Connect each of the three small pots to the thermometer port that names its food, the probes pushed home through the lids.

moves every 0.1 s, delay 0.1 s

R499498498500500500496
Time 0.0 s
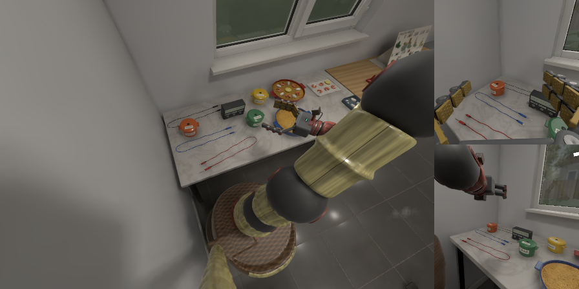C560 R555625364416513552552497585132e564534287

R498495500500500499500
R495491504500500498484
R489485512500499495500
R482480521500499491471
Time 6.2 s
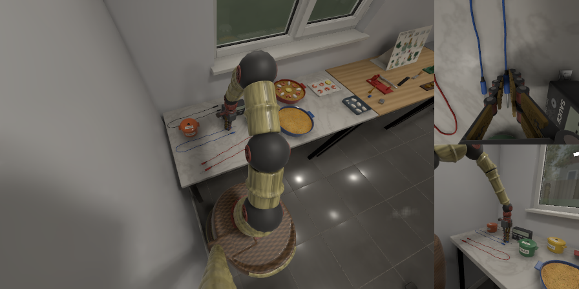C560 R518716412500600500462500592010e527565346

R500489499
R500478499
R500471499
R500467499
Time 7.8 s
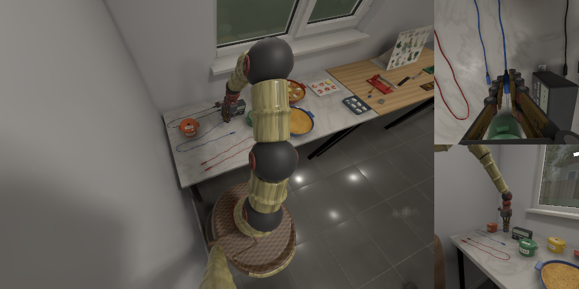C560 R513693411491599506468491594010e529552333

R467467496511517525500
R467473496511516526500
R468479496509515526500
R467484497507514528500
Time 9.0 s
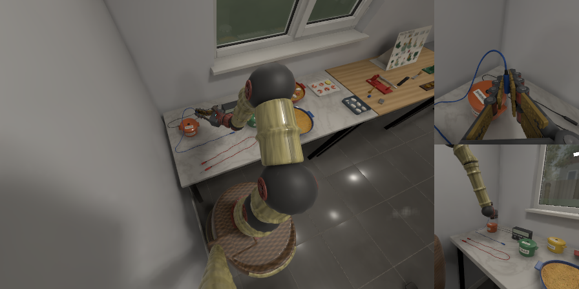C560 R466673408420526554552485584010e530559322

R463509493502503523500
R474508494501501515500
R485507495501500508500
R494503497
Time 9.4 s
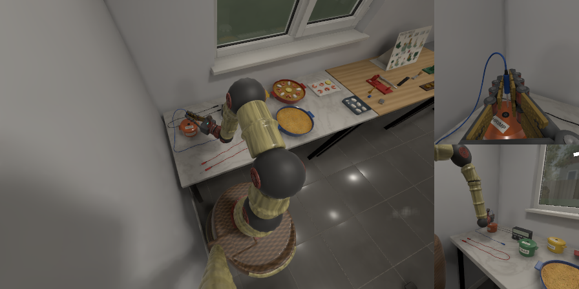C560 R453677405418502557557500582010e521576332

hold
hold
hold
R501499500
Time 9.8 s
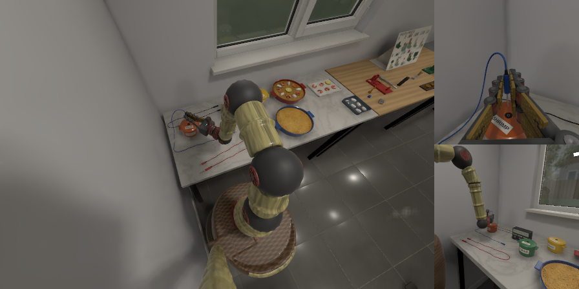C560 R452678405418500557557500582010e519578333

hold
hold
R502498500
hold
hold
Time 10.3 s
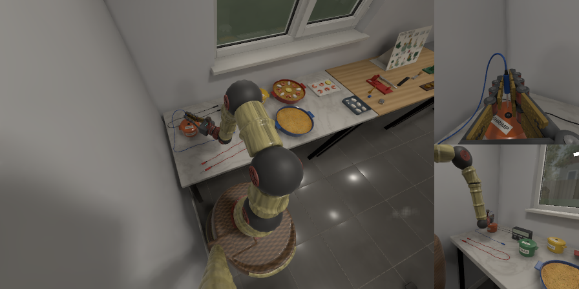C560 R452678405418500557557500582010e519578334

R501498500
hold
R501499499
R503503497
R504507496
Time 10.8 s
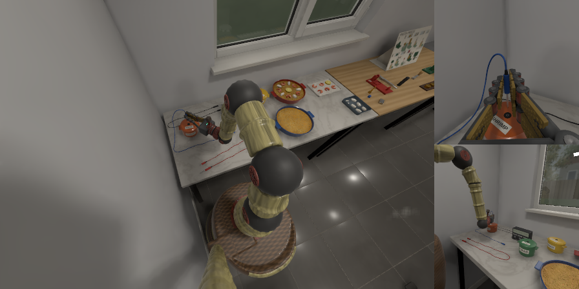C560 R452678405418500557557500582010e519578334

R503508497
R501507499
R500505500
R499504500
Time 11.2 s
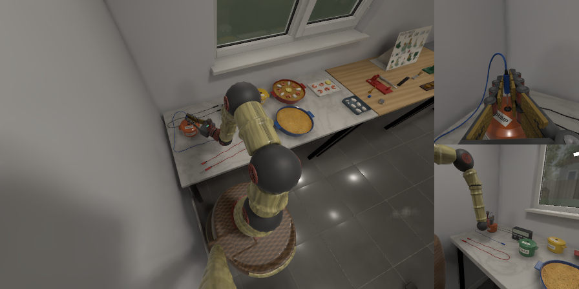C560 R453682405418500557557500582010e519581335

R500503500
R501502499
hold
R501499499
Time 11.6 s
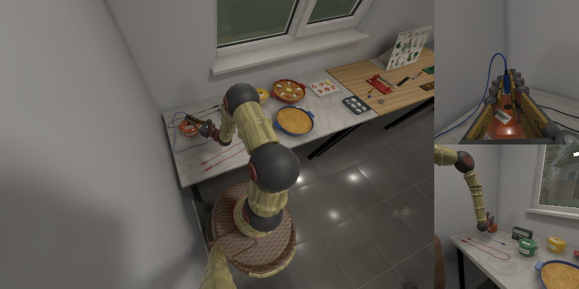C560 R453683405418500557557500582010e518583336

hold
hold
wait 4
R502501499
R501504498
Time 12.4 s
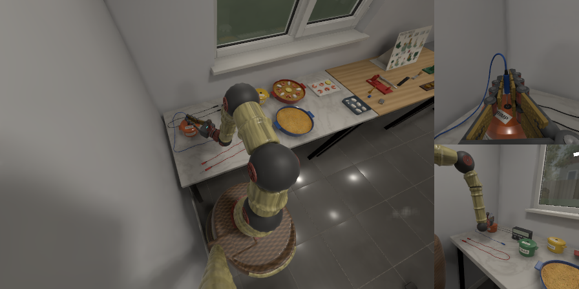C560 R453684405418500557557500582010e518583336

R501509498
R501511498499500499500
R501512498
R501514498498500499500
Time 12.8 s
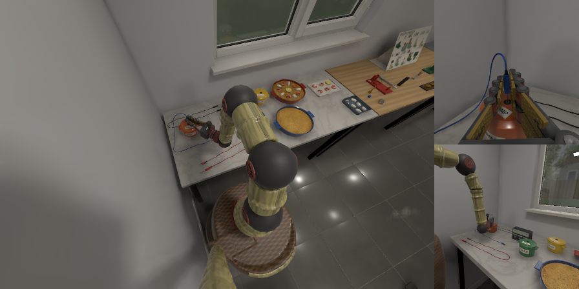C560 R452687405418500557557500582010e518586338

R502514497
R501516497498500498500
R501518496497500497500
R501514496497500497500
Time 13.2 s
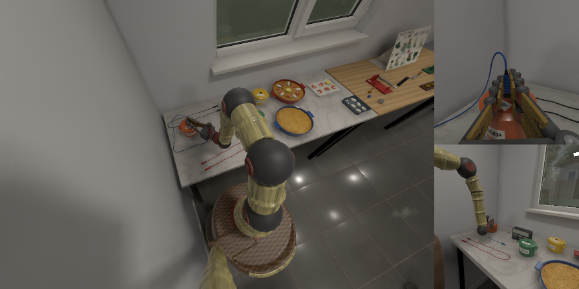C560 R452691405418500557557500582010e517590341

R502511495497500497500
R502510495
hold
hold
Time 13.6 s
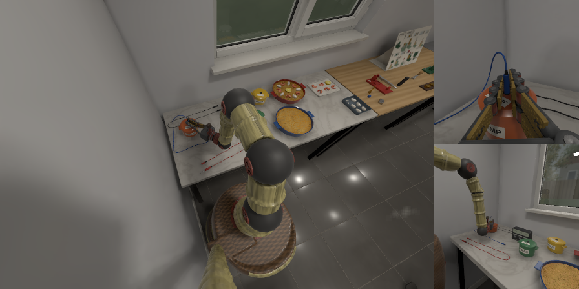C560 R452693406418501557557500582010e517591341

R501503497498500499500
R501499498500500500520
R501497499
hold
hold
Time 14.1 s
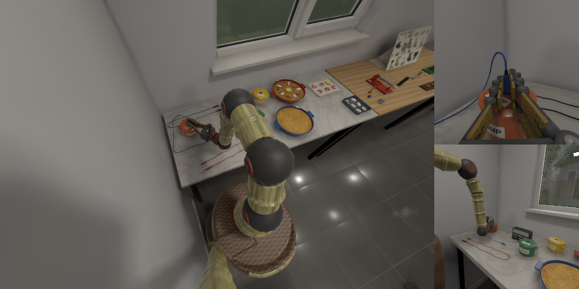C560 R453693405418500557557500582010e517591340

hold
hold
hold
hold
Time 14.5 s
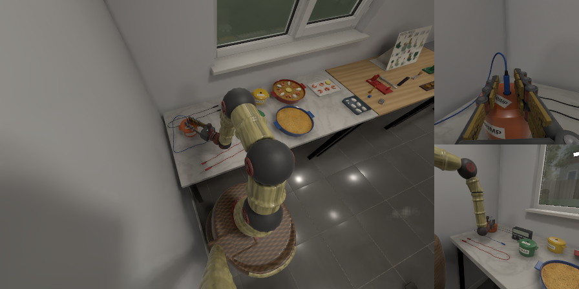C560 R453692405418501557557500582030e517590340

hold
R504497497
R508495494
R516489491500500498500
R523481490500500495503
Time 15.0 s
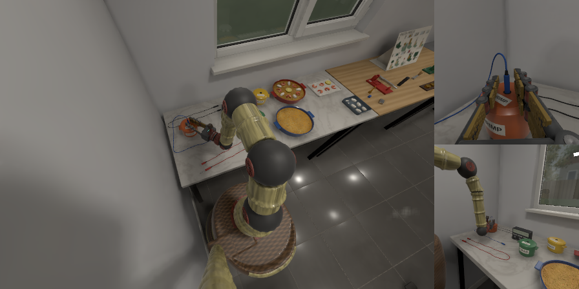C560 R454692404418501557557500582030e518590339

R532474492499499488500
R539471494499498480504
R545473498498496472500
R547479499497494467500
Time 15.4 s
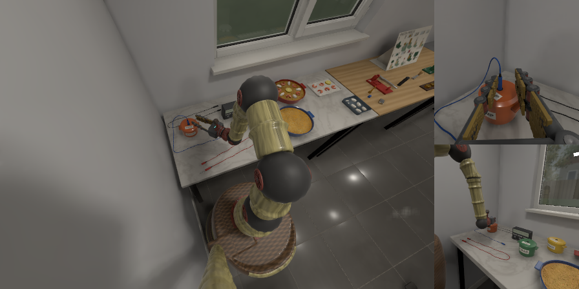C560 R468682400419519556555489583034e528573331

R548486501497492464500
R548493502496490463504
R547498502495489464500
R545501503495488466500
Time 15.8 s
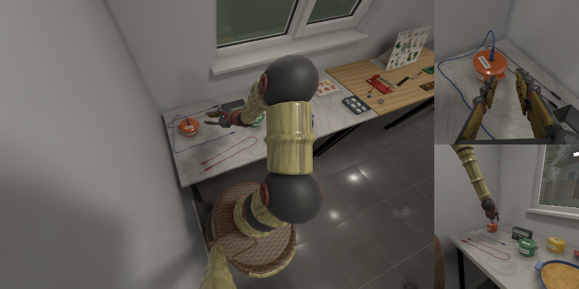C560 R484677401430554546537472589037e535551315

R541504502494488469500
R537506502494488472500
R535510501493487474500
R533513501492486476500
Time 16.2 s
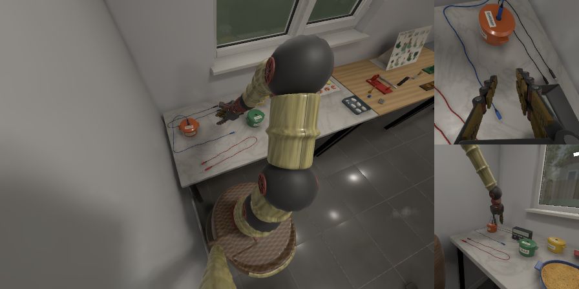C560 R501680401453583531509470595038e536542313

R533518501491486476500
R534527500490485475500
R533534500489485476500
R526536500490488480500
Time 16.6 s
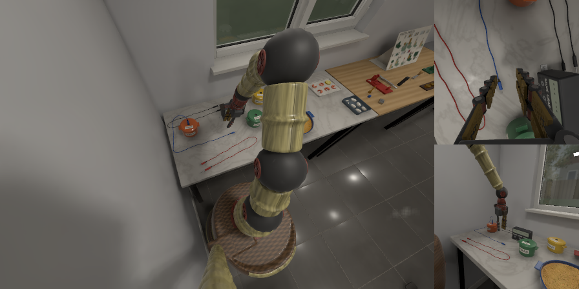C560 R517690402483598510477486596038e534543322

R517532500493491486500
R509522499497495492500
R504512498
R501504499500499499500
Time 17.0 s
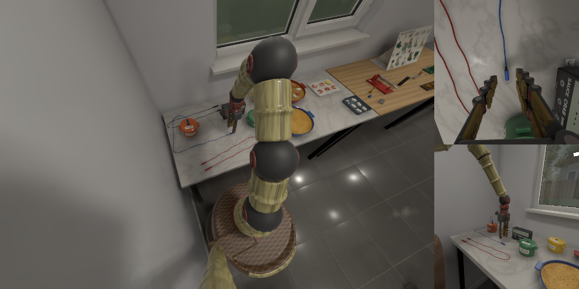C560 R523702401499600500466500594038e531551333

hold
hold
hold
hold
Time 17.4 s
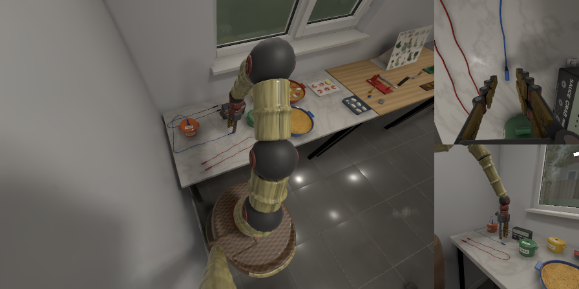C560 R523703402500600500465500594038e531552334

hold
R499498498
hold
hold
hold
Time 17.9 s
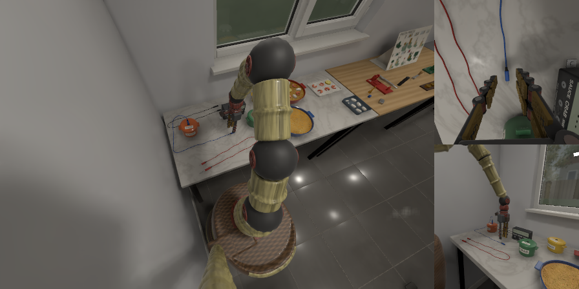C560 R523703401500600500465500594038e530552334

R499504499500500500487
R499510499500499500500
R499519498500498500500
R499524498500497500500
R499524498
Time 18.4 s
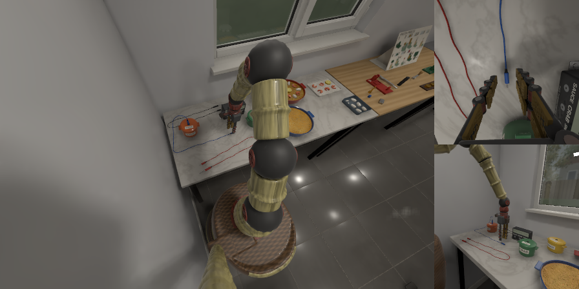C560 R523707402500600500464500593038e530555337

R500518499501499500500
R500511499
R500505499
R500501499
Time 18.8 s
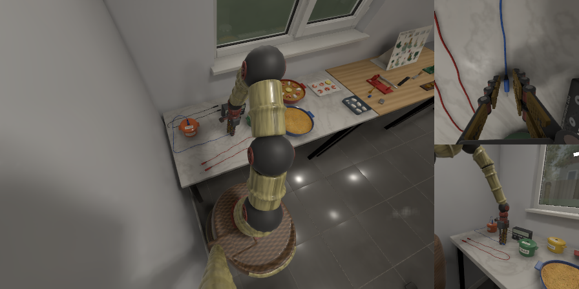C560 R523716401500600500462500593025e530560341

R500501498500500500475
hold
hold
hold
hold
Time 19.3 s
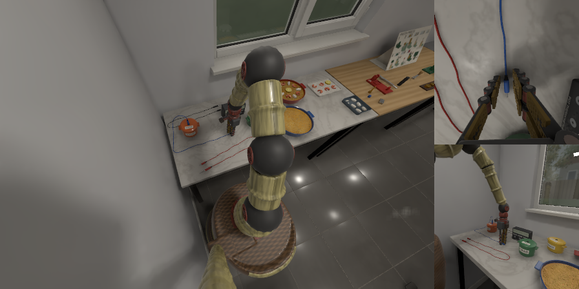C560 R523716402500600500462500593025e529560342

hold
hold
hold
hold
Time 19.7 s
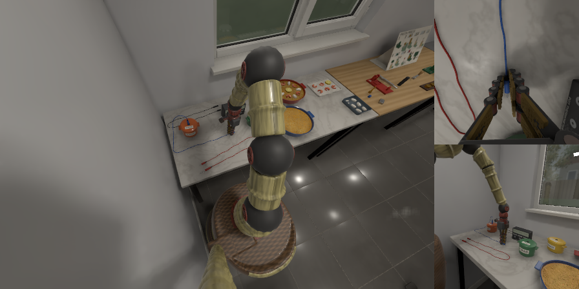C560 R523716401500600500462500593010e529560342

hold
R500498498
R500494498
R500488499
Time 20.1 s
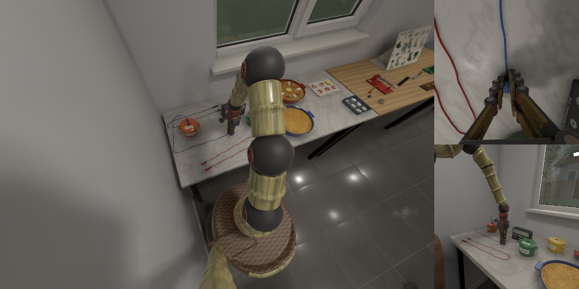C560 R523716401500600500462500593009e529560342

R500479500
R500473499
R500475499
R500483499
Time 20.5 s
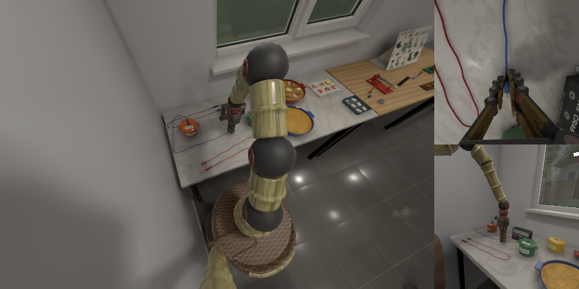C560 R523710401500600500462500593009e530556338

R500491500
hold
hold
R501498501500496499500
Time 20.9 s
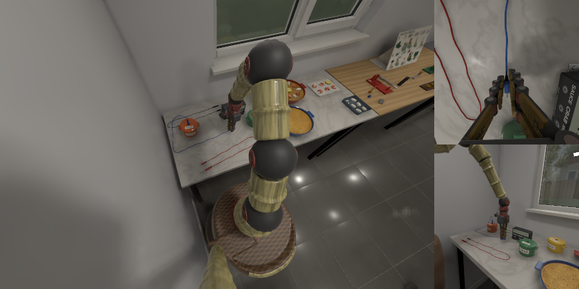C560 R523705401500600500462500593009e530554336

R501498504501490497500
R502498511501481495500
R502498516501473493500
R504498520501468492500
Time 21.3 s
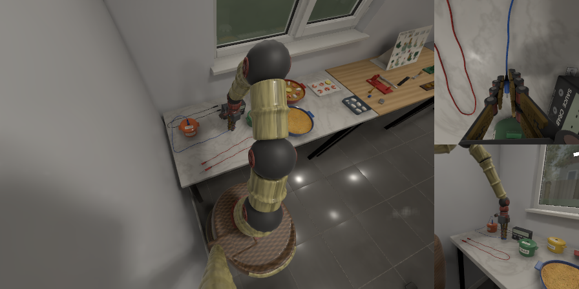C560 R523705404503600501449501586009e529555337

R506499521500467491500
R509500521499467491500
R511500522499467490500
R514501521498467490500
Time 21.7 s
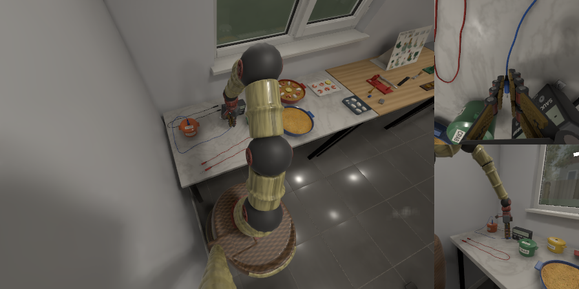C560 R526705412514599504417510554009e526558340

R515501521497467489500
R517502520495467489500
R519502519494468489500
R521503518494470489500
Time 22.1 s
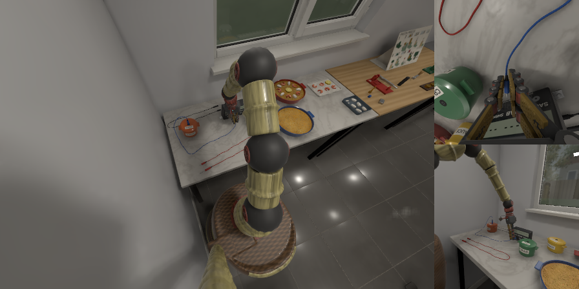C560 R532707421526596509404525509009e525563344

R522503516495474490500
R522504513496481493500
R521503510498488495500
R516502506499494497500
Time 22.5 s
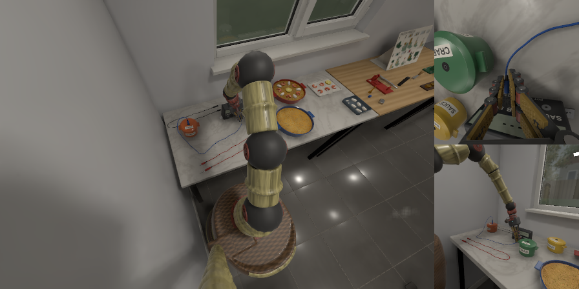C560 R541709429534593512411536472009e527567348

R510500503500498499500
hold
R501498499
hold
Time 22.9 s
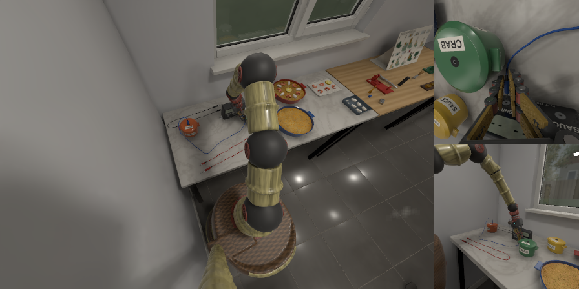C560 R545710431535593513414538466009e529569350

hold
R499497502
R498496505
R498497506
R498498505
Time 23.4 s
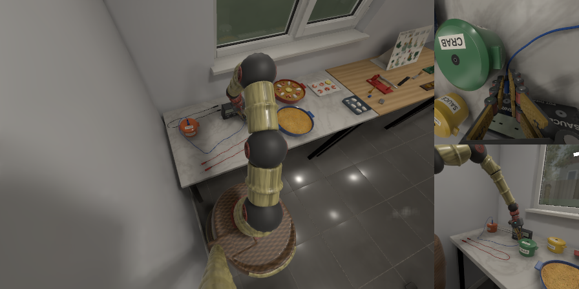C560 R545710432535593513414538467009e529569350

R499499504
R499499503
R499499502
R498498502
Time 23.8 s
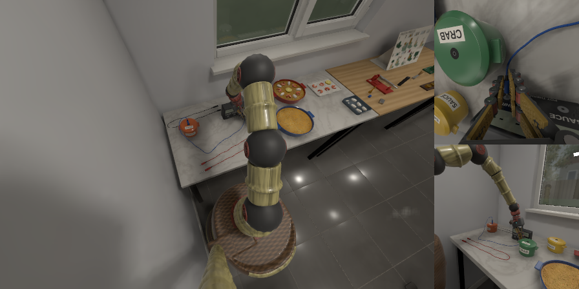C560 R545710434536593513414538467009e528571351

hold
R499498501
hold
hold
R499498501
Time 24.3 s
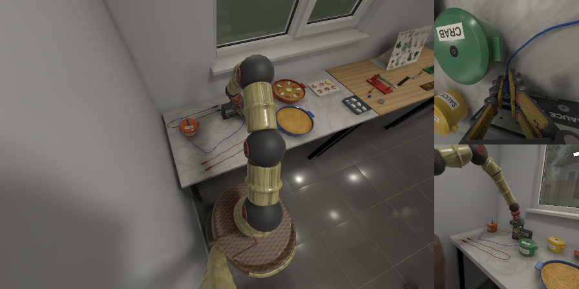C560 R544710435536593513414538467009e528571352

R498498503
R497497505502499500500
R497496507
R497496508502499501500
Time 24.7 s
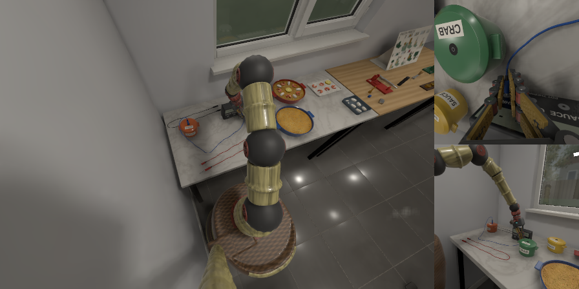C560 R544710436536592513414538466009e528572353

R496495509
R495495511503499501500
R495494513504499501500
R495494513
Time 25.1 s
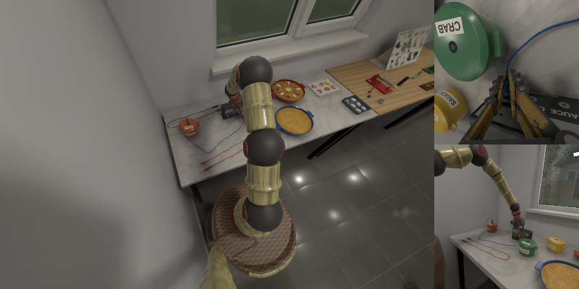C560 R543710438535593513414538466009e527573354

R495493511504499501500
hold
hold
R498496505503499501500
R499498500501500500521
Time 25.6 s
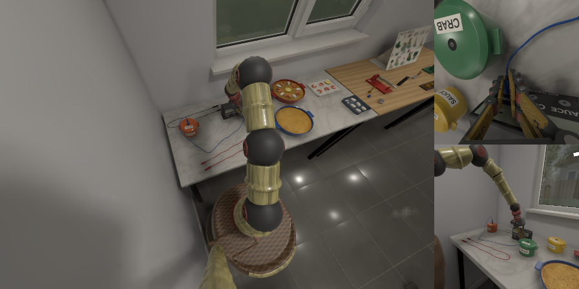C560 R543710439535593513414538467009e527573355

R500498499
hold
hold
hold
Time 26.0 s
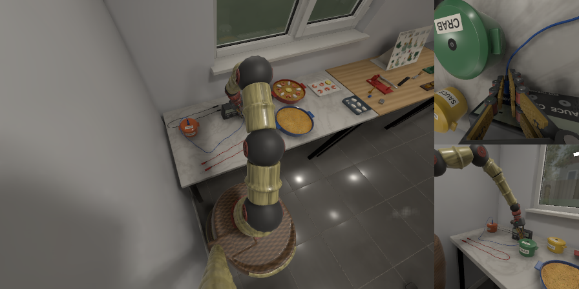C560 R544710438536593513414538467009e528573353

R500498497500500500500
hold
hold
R500497498
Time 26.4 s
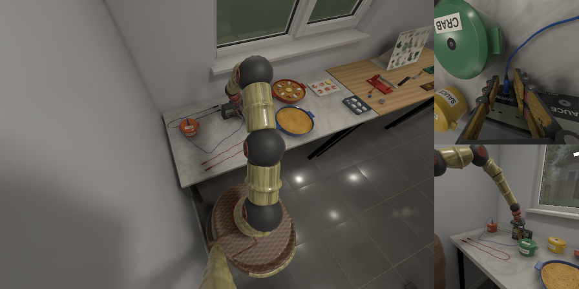C560 R544710437535593513414538467030e528572352

R499495498
R497490497
R494482496
R491473494500501500500
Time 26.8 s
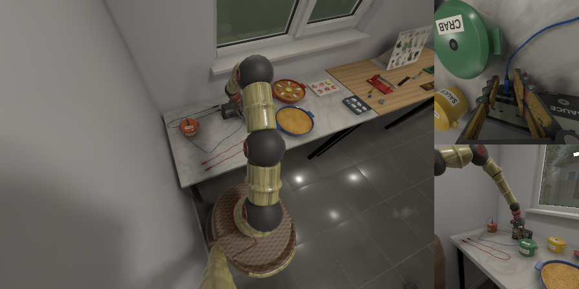C560 R543709437535593513414538467030e528571352

R488463495501504502500
R486454498502508503497
R484448503504515506497
R480446507505522508500
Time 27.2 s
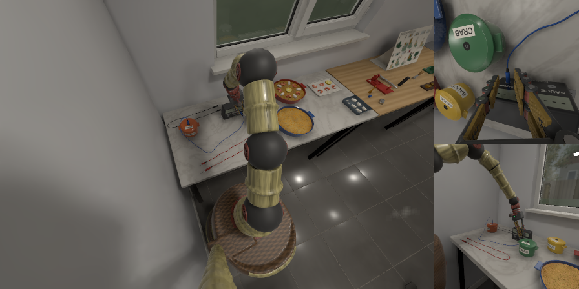C560 R539695436534593513411536472030e527563346

R473448514506527510500
R466452520507531511496
R463469518505533511500
R460481520505534511500
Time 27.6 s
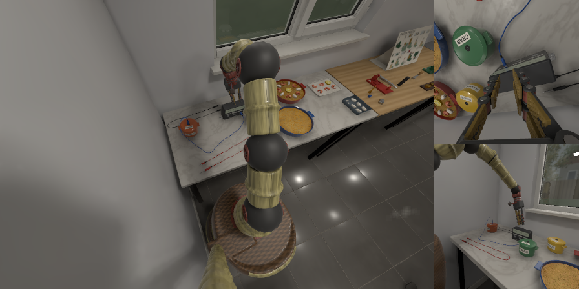C560 R528675441526596509404525508026e525558342

R458497521504534511500
R459510520503534511500
R463525518502534511500
R469537515501533510500
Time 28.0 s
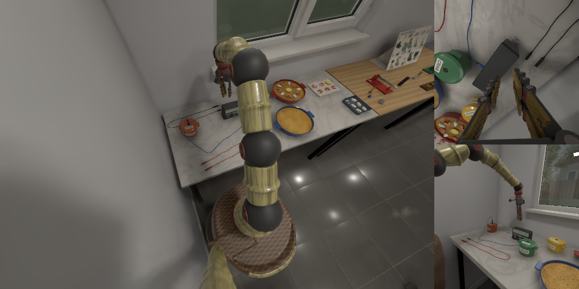C560 R514671448516599505413511549026e521566349

R476547511501531509500
R483551508500527507500
R490546504500520506500
R495539502500513504500
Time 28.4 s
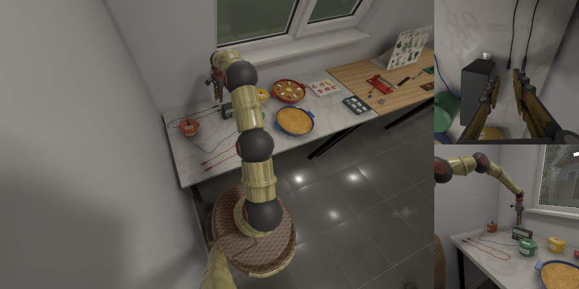C560 R501690454504600500447502585026e519580358

R498524500501507502500
R499514498
hold
R500500498
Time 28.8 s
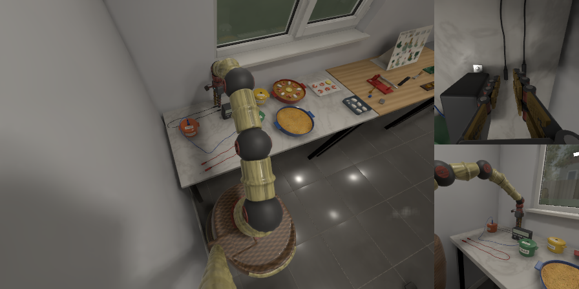C560 R499702455500600500458500591026e518587361

hold
hold
R500504499
R500510498
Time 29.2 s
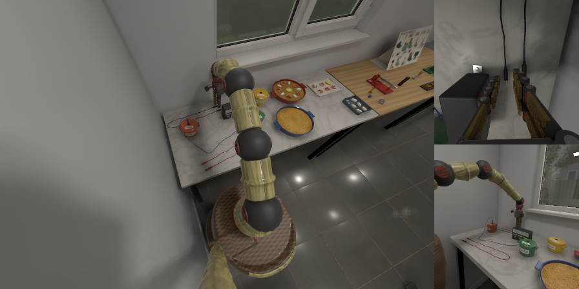C560 R499703455500600500458500591026e518587361

R499519496500499500500
R499524496
R499524497
R500518499
